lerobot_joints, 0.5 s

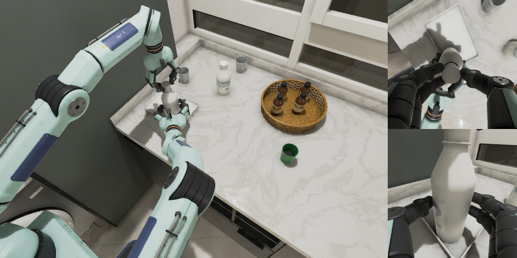R joints -9 83 17 75 -17 -38 77, 799 245 103, 68 68 -27, 71 -71 1, 66, tips 0 -47 176, 15 43 178, -15 42 178. L joints -9 68 -32 28 -22 101 121, 807 253 238, 3 0 -100, 92 -39 3, 28, tips 0 26 176, 15 -24 177, -15 -25 178. Torso joints 578. Camera 336 -329 934, 41 40 -82, 60 -80 -10
{"right_j1.pos": -8.7, "right_j2.pos": 82.7, "right_j3.pos": 17.4, "right_j4.pos": 74.7, "right_j5.pos": -17.1, "right_j6.pos": -38.0, "right_j7.pos": 77.0, "right_grip.pos": 44, "right_thumb_x.pos": 0.0, "right_thumb_y.pos": -46.5, "right_thumb_z.pos": 176.4, "right_index_x.pos": 15.2, "right_index_y.pos": 43.1, "right_index_z.pos": 177.7, "right_middle_x.pos": -15.2, "right_middle_y.pos": 41.8, "right_middle_z.pos": 177.7, "left_j1.pos": -8.9, "left_j2.pos": 67.8, "left_j3.pos": -32.3, "left_j4.pos": 28.3, "left_j5.pos": -21.6, "left_j6.pos": 101.4, "left_j7.pos": 121.2, "left_grip.pos": 18, "left_thumb_x.pos": 0.0, "left_thumb_y.pos": 25.7, "left_thumb_z.pos": 176.1, "left_index_x.pos": 15.2, "left_index_y.pos": -24.4, "left_index_z.pos": 177.4, "left_middle_x.pos": -15.2, "left_middle_y.pos": -24.7, "left_middle_z.pos": 177.7, "t1.pos": 578.3}

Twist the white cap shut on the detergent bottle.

{"right_j1.pos": -8.7, "right_j2.pos": 82.7, "right_j3.pos": 17.4, "right_j4.pos": 74.7, "right_j5.pos": -17.1, "right_j6.pos": -38.0, "right_j7.pos": 76.9, "right_grip.pos": 34, "right_thumb_x.pos": 0.0, "right_thumb_y.pos": -22.7, "right_thumb_z.pos": 171.5, "right_index_x.pos": 15.2, "right_index_y.pos": 23.5, "right_index_z.pos": 173.9, "right_middle_x.pos": -15.2, "right_middle_y.pos": 23.2, "right_middle_z.pos": 173.9, "left_j1.pos": -9.1, "left_j2.pos": 67.6, "left_j3.pos": -32.0, "left_j4.pos": 30.4, "left_j5.pos": -20.8, "left_j6.pos": 98.8, "left_j7.pos": 122.3, "left_grip.pos": 9, "left_thumb_x.pos": 0.0, "left_thumb_y.pos": 17.8, "left_thumb_z.pos": 174.0, "left_index_x.pos": 15.2, "left_index_y.pos": -18.1, "left_index_z.pos": 175.9, "left_middle_x.pos": -15.2, "left_middle_y.pos": -18.1, "left_middle_z.pos": 175.9, "t1.pos": 578.3}
